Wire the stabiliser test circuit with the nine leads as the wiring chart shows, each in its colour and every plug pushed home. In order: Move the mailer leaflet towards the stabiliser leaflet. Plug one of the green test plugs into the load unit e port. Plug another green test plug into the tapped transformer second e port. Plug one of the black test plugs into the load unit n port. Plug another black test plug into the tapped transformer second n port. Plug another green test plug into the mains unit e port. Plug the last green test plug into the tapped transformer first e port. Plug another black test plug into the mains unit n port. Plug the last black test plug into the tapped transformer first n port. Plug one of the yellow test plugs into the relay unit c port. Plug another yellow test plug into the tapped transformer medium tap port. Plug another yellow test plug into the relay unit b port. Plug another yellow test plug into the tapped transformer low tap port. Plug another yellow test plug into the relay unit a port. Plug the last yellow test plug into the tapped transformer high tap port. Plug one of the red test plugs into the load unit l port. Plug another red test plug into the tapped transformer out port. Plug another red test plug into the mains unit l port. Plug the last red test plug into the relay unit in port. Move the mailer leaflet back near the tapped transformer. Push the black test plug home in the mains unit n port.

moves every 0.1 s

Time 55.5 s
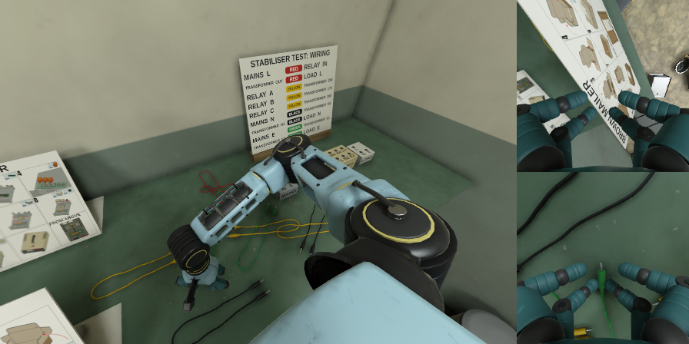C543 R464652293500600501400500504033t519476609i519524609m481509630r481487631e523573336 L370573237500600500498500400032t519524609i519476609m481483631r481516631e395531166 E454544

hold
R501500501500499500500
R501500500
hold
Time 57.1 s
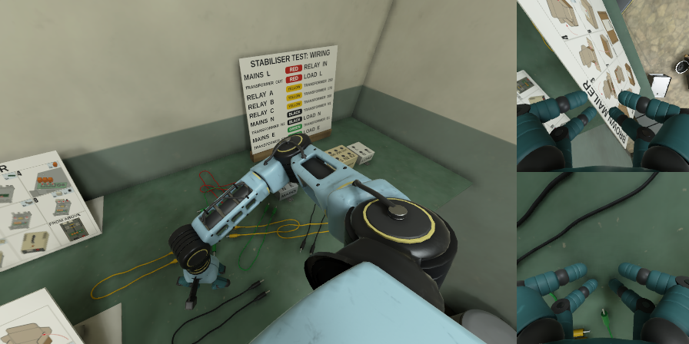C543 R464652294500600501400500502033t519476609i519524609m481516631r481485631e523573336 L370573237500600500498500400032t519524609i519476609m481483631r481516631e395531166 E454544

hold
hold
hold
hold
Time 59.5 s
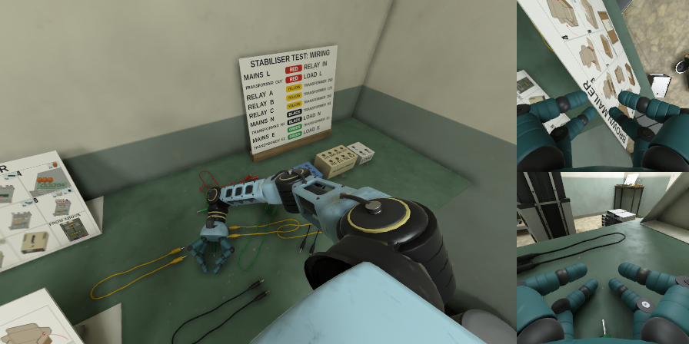C543 R464649301498529404400500502033t519476609i519524609m481516631r481485630e524592328 L369573237500600500498500400032t519524609i519476609m481483631r481516631e395531166 E454544

Rm500504499r500499501
Rm500502500r500498502
R500499499m500499501r500497502
R500482499504500500500m500496502r500496503
R501465501510499500500m500493501r500496502
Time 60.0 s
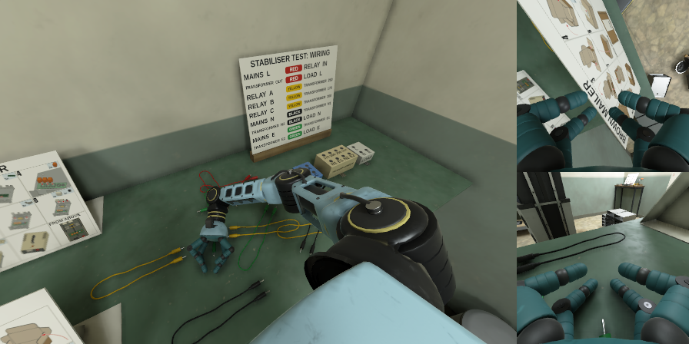C543 R464649301498530405400500502033t519476609i519524609m481517631r481484632e525591328 L370573237500600500498500400032t519524609i519476609m481483631r481516631e395531165 E454544

R501458507523498500500m500496501r500498501e529461526
R502463514535496500500m500499500r500501499e526453526
R501476515536496500500r500502498
R501487511526497501500m500502499r500502498
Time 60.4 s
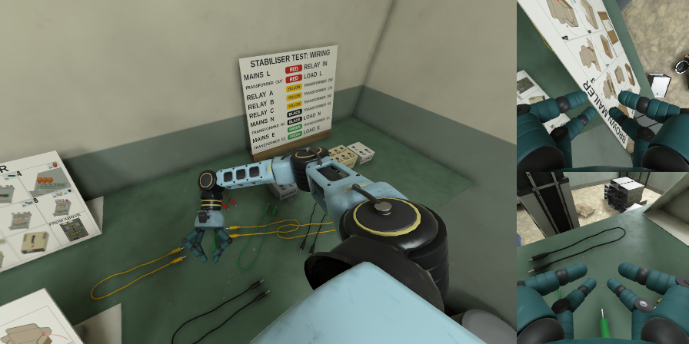C543 R464638305501557418400500499033t519476609i519524609m481514632r481483632e533579336 L370573237500600500498500400032t519524609i519476609m481483631r481516631e395531165 E454544

R500494505
hold
hold
hold
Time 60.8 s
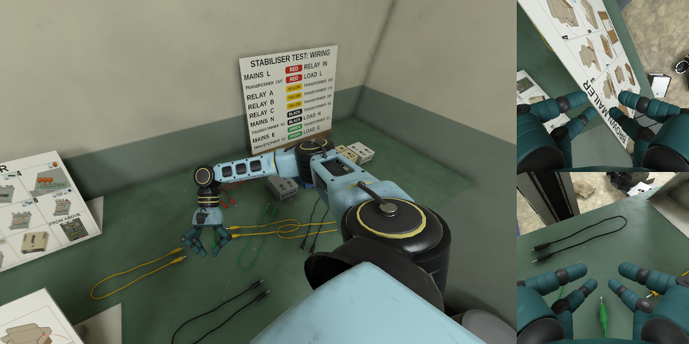C543 R464637306502566425400500497033t519476609i519524609m481515631r481484631e535575337 L370573237500600500498500400032t519524609i519476609m481483631r481516631e395531165 E454544

hold
R501499503511499500500
R501499507522498500500
R501500511535496501500
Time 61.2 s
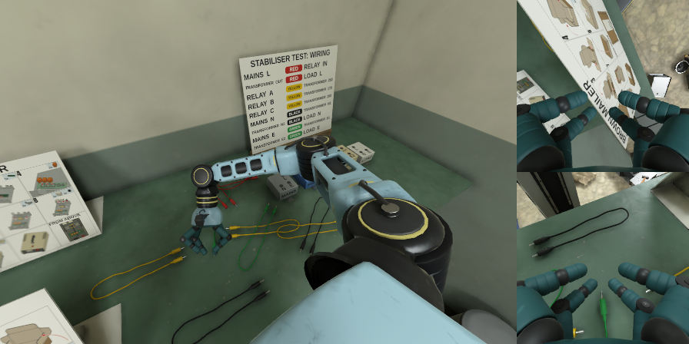C543 R464637308503576435400500496033t519476609i519524609m481515631r481484631e536574337 L370573237500600500498500400032t519524609i519476609m481483631r481516631e395531165 E454544

R501501514543495502500
R500503518548495503500
R500505523548495504500
R499514524540496504500
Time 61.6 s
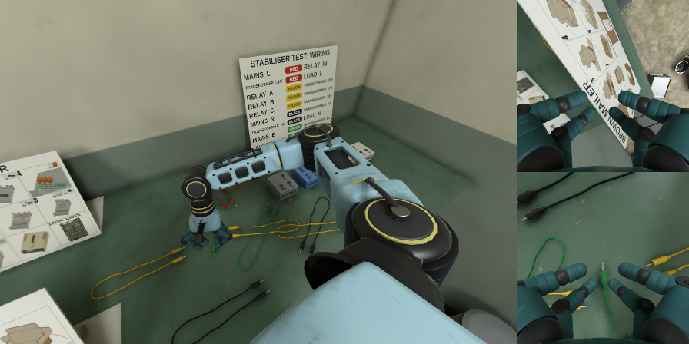C543 R464640315503598479400501490033t519476609i519524609m481515631r481484631e536567339 L370573237500600500498500400032t519524609i519476609m481483631r481516631e395531166 E454544

R499522522530497504500
R499520515518498502500
hold
hold
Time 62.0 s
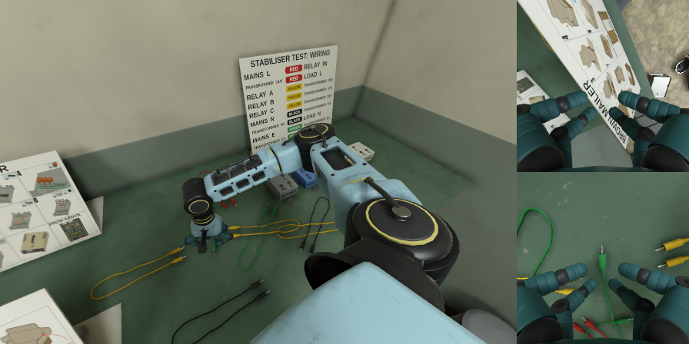C543 R463645320500600499401500488033t519476609i519524609m481515631r481484631e534567339 L370573237500600500498500400032t519524609i519476609m481483631r481516631e395531165 E454544

R502502500
hold
hold
R501500500
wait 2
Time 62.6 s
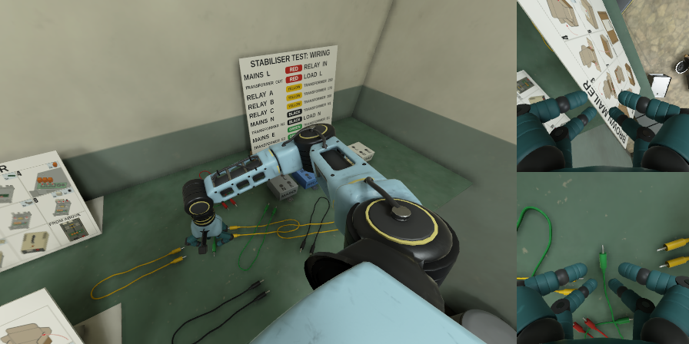C543 R464645320500600500401500488033t519476609i519524609m481515631r481484631e534567339 L370573237500600500498500400032t519524609i519476609m481483631r481516631e395531165 E454544

R501500500
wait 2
R501483500e502491502
R501464500e504484503
R501444500e507477504
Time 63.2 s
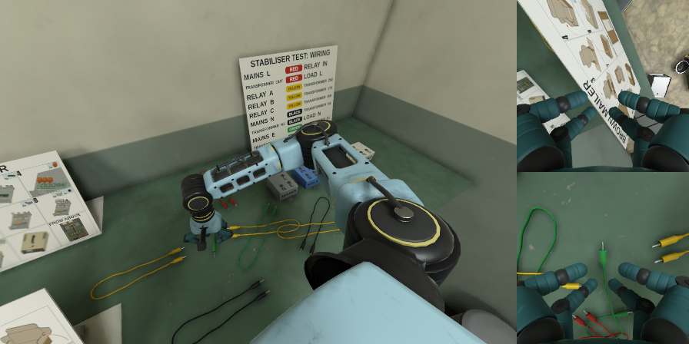C543 R464639320500600500401500488033t519476609i519524609m481515631r481484631e535566339 L370573237500600500498500400032t519524609i519476609m481483631r481516631e395531165 E454544

R501433499e507472504
R501426499500500500500
R501423499
R501424499500500500500
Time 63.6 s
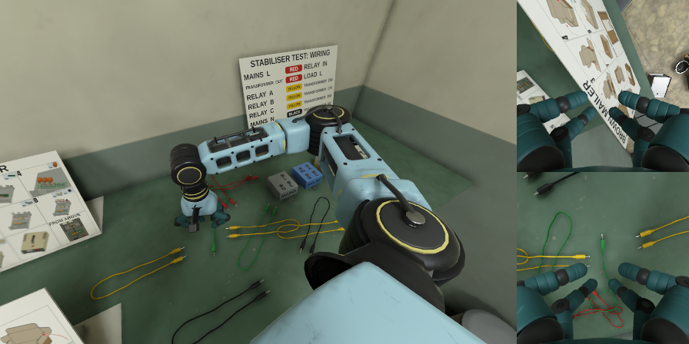C543 R463617320499600500401499488033t519476609i519524609m481515631r481484631e537557341 L370573237500600500498500400032t519524609i519476609m481483631r481516631e395531165 E454544

R502430499
R502450499
R502471499
hold
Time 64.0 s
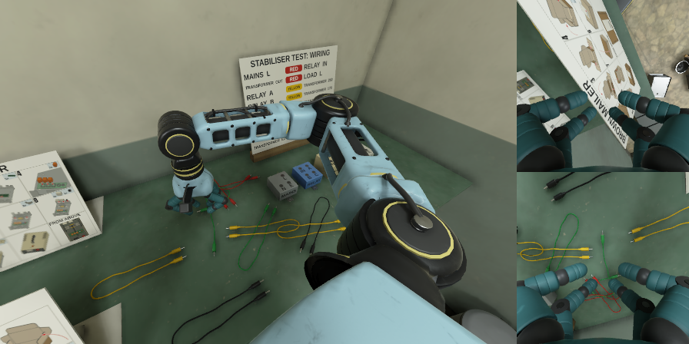C543 R464602320499600500401499488033t519476609i519524609m481515631r481484631e538551341 L370573237500600500498500400032t519524609i519476609m481483631r481516631e395531166 E454544

hold
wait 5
R501499499
hold
hold
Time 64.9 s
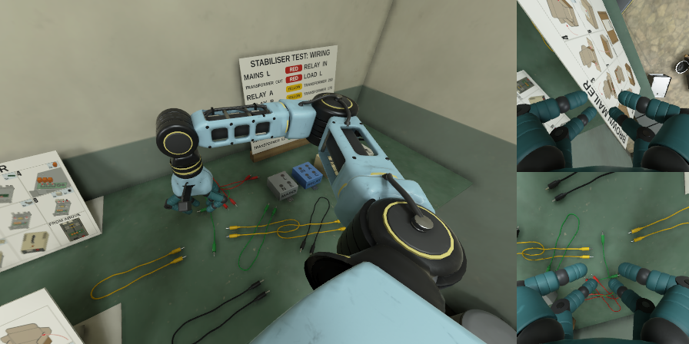C543 R464601320500600500401500488033t519476609i519524609m481515631r481484631e538551341 L370573237500600500498500400032t519524609i519476609m481483631r481516631e395531165 E454544

B499497503
B497487512
B494472525
B492459537
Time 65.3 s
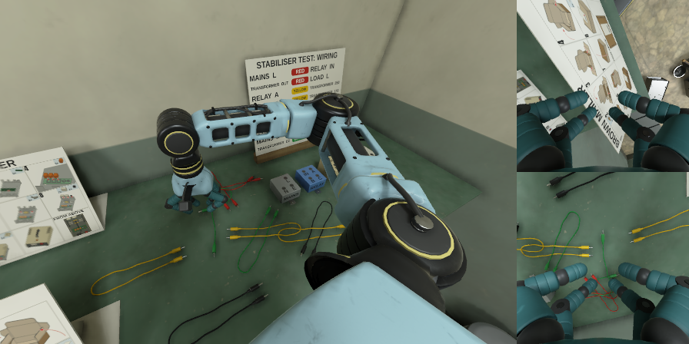C543 R465601321500600500401500488033t519476609i519524609m481515631r481484631e540551340 L370574237501600500498500400032t519524609i519476609m481483631r481516631e395531167 E454544

B490449546
B489443551
B489442553
R499500499 B490445551
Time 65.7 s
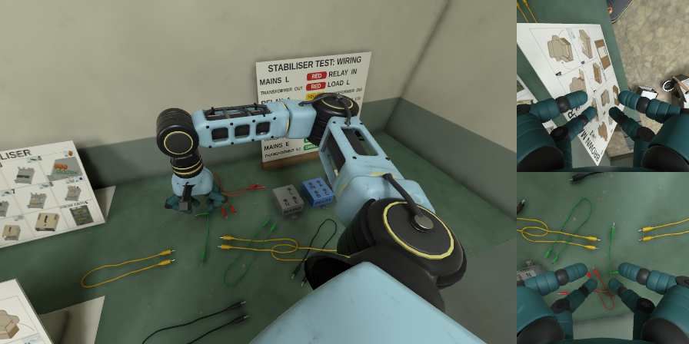C543 R463601320499600500401499488033t519476609i519524609m481515631r481484631e537551341 L369573237500600500498500400032t519524609i519476609m481483631r481516631e394531166 E454544

B491452544
B492462535
B495475523
B498489510
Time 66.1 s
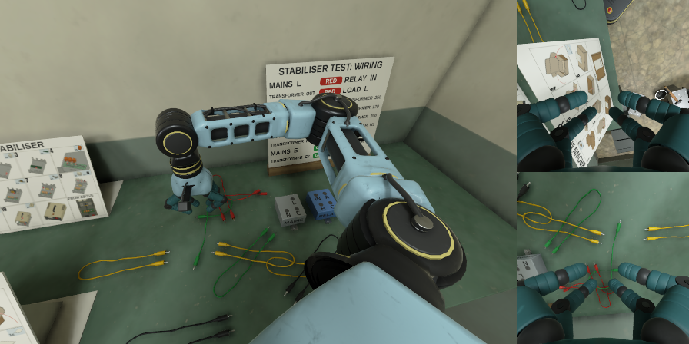C544 R463601320499600500401499488033t519476609i519524609m481515631r481484631e536551339 L369573236500600500498500400032t519524609i519476609m481483631r481516631e393531165 E454544

hold
hold
hold
hold
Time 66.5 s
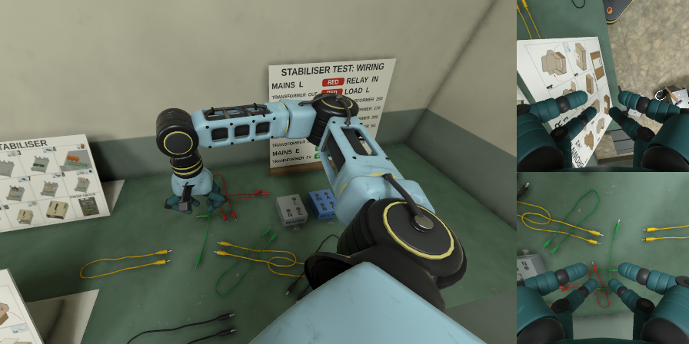C543 R464601320500600500401500488033t519476609i519524609m481515631r481484631e539551341 L370574237500600500498500400032t519524609i519476609m481483631r481516631e396531166 E454544

hold
hold
hold
hold
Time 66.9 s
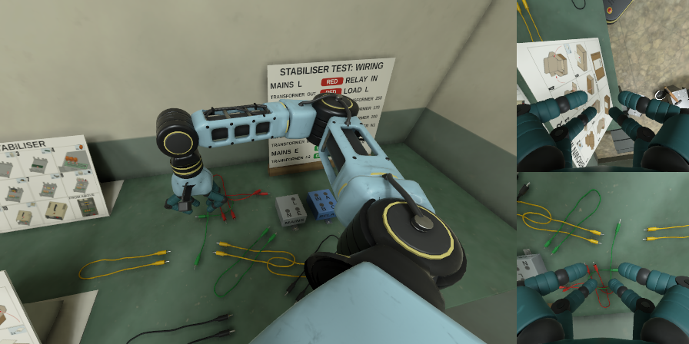C543 R464601320500600500401500488033t519476609i519524609m481515631r481484631e537551341 L369573237500600500498500400032t519524609i519476609m481483631r481516631e395531165 E454544

R495505498486505499500
R491511497471510498500
R488520498459514499500
R488528498454516500500
